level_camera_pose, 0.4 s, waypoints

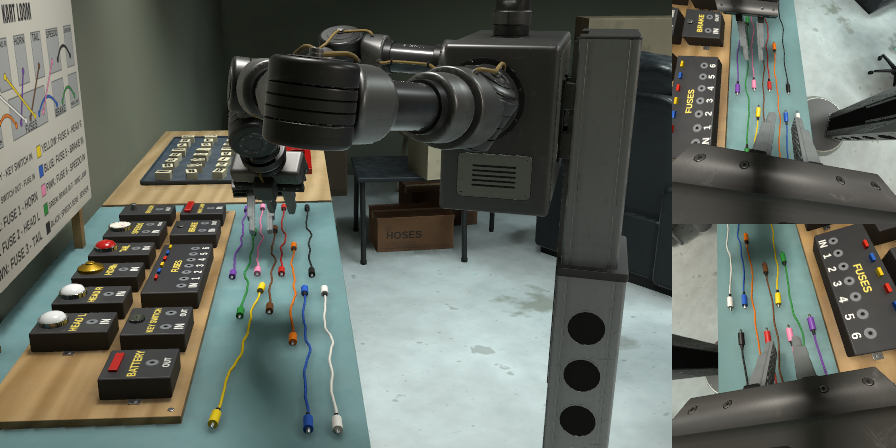R -148 453 1432, 4 77 -64, -100 0 -5, 23. L -93 356 1246, 13 76 63, 98 0 -20, 23. Base. Camera 536, 0 30 95, 100 1 0
R463613608504577436400500495023 L477589561513576563598500480023 B500500500

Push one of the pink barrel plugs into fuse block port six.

R461630600504576436400500494023 L477589562
